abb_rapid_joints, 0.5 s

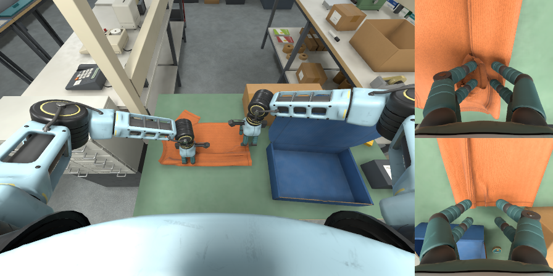R joints 86 40 -115 99 -98 64 -119, 453 -171 107, 0 0 -100, 100 0 0, 40, tips 19 -28 131, 19 28 131, -19 28 131, -19 -28 131. L joints 72 25 -115 93 -110 60 -103, 402 82 25, 0 0 -100, -100 0 0, 24, tips 18 20 131, 19 -20 131, -19 -20 131, -19 20 131. Torso joints 808. Base. Head 0 60. Camera 121 -1 690, 50 0 -87, 0 -100 0
T_ROB_R: MoveAbsJ [85.9,40.1,-114.8,98.6,-98.2,63.6,-118.6], vmax, fine, tool0;
T_ROB_R: g_MoveTo 39.8;
T_ROB_R: Set_thumb [18.5,-28.0,130.8];
T_ROB_R: Set_index [18.6,28.0,130.8];
T_ROB_R: Set_middle [-18.6,28.1,130.9];
T_ROB_R: Set_ring [-18.6,-28.5,130.8];
T_ROB_L: MoveAbsJ [72.5,24.8,-114.7,92.7,-110.5,60.0,-103.0], vmax, fine, tool0;
T_ROB_L: g_MoveTo 23.6;
T_ROB_L: Set_thumb [18.2,20.2,131.4];
T_ROB_L: Set_index [18.6,-19.6,131.0];
T_ROB_L: Set_middle [-18.6,-19.6,131.1];
T_ROB_L: Set_ring [-18.6,19.5,131.2];
Set_torso [807.6];
Set_base [0.0,0.0,0.0];
Set_head [0.0,60.1];

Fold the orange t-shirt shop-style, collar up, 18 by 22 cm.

T_ROB_R: g_MoveTo 40.2;
T_ROB_R: Set_thumb [18.5,-28.7,131.3];
T_ROB_R: Set_index [18.6,28.8,131.1];
T_ROB_R: Set_middle [-18.6,28.3,131.0];
T_ROB_R: Set_ring [-18.6,-28.6,130.8];
T_ROB_L: MoveAbsJ [72.3,24.6,-114.5,91.8,-110.1,59.8,-103.7], vmax, fine, tool0;
T_ROB_L: g_MoveTo 3.1;
T_ROB_L: Set_thumb [18.2,8.2,131.5];
T_ROB_L: Set_index [18.6,-10.1,131.0];
T_ROB_L: Set_middle [-18.6,-10.0,131.1];
T_ROB_L: Set_ring [-18.6,9.9,131.2];
Set_head [-0.1,60.1];
